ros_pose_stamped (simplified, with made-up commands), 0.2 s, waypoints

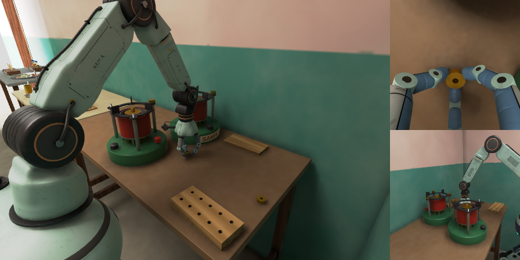R 441 -67 25, 0 0 -100, 100 -9 0, 22, tips 0 -18 146, 16 10 146, -17 10 146. Base. Camera -246 -485 506, 79 44 -43, 48 -88 -2
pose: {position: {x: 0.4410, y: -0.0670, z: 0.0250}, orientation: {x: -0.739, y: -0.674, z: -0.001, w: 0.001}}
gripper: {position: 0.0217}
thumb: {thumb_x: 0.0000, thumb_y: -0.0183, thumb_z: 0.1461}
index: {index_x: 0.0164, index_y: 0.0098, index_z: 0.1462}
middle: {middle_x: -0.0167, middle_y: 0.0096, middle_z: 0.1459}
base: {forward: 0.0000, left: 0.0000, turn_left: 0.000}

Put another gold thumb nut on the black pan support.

pose: {position: {x: 0.4413, y: -0.0671, z: 0.0510}, orientation: {x: -0.692, y: -0.722, z: 0.000, w: -0.001}}
gripper: {position: 0.0070}
thumb: {thumb_x: 0.0000, thumb_y: -0.0105, thumb_z: 0.1427}
index: {index_x: 0.0051, index_y: 0.0032, index_z: 0.1406}
middle: {middle_x: -0.0066, middle_y: 0.0041, middle_z: 0.1413}
base: {forward: 0.0000, left: -0.0001, turn_left: 0.000}
